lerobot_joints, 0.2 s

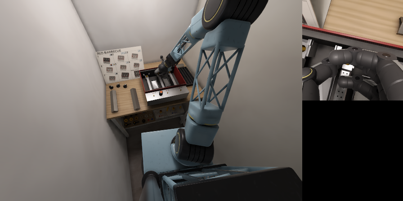R joints 17 32 14 115 49 11 21, 769 11 97, 45 23 -86, 31 -95 -9, 14, tips 0 -30 176, 30 -23 134, 0 7 175, -30 -16 151. Torso joints 497. Base. Camera 9 194 795, 53 -7 -84, -13 -99 0
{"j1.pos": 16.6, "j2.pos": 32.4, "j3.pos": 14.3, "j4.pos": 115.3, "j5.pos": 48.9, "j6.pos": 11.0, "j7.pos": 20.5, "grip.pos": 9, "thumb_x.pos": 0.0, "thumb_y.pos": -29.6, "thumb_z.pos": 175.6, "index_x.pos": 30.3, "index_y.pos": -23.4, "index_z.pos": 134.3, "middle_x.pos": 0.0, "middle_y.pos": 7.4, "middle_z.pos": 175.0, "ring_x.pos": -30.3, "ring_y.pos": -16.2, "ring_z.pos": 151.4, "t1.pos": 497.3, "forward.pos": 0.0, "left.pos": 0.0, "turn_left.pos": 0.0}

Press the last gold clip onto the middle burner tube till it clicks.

{"j1.pos": 17.3, "j2.pos": 33.0, "j3.pos": 15.1, "j4.pos": 115.4, "j5.pos": 49.2, "j6.pos": 10.3, "j7.pos": 19.9, "grip.pos": 0, "thumb_x.pos": 0.0, "thumb_y.pos": -26.3, "thumb_z.pos": 174.8, "index_x.pos": 30.3, "index_y.pos": -23.8, "index_z.pos": 134.3, "middle_x.pos": 0.0, "middle_y.pos": 3.9, "middle_z.pos": 173.5, "ring_x.pos": -30.3, "ring_y.pos": -16.0, "ring_z.pos": 151.6, "t1.pos": 497.3, "forward.pos": 0.2, "left.pos": 0.0, "turn_left.pos": 0.0}
